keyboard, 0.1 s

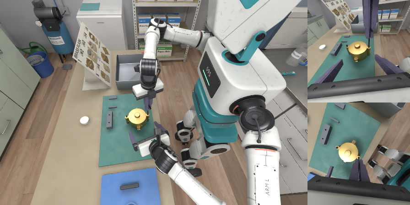R -6 594 413, 0 100 0, 89 0 45, 5. L -24 650 318, -34 57 75, 91 1 41, 128. Base. Camera 1615, 3 80 60, 100 -4 0

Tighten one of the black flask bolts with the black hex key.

R> q10 x5
